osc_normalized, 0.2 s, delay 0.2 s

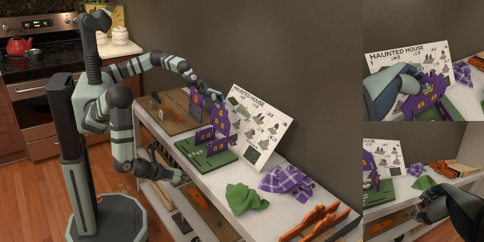R 400 -395 139, 30 64 -71, 91 -42 0, 34, tips 13 16 104, 18 62 105, 4 63 105, -10 64 103. L 648 -61 243, 23 -70 -68, -95 -32 2, 1, tips 14 -34 104, 18 -47 104, 4 -47 103, -10 -55 102. Base. Camera 288 -1240 943, 12 83 -54, 99 -12 3

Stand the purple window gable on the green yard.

[0.000, 0.000, 0.000, 0.000, 0.000, 0.000, 0.16, 0.000, 0.000, 0.000, 0.000, 0.000, 0.000, 0.000, 0.000, 0.000, 0.000, 0.000, 0.000, 0.000, 0.002, -0.032, 0.000, 0.000, 0.000, 1.00, 0.000, 0.000, 0.000, 0.000, 0.000, 0.000, 0.000, 0.000, 0.000, 0.000, 0.000, 0.000, 0.000, 0.000, 0.000]
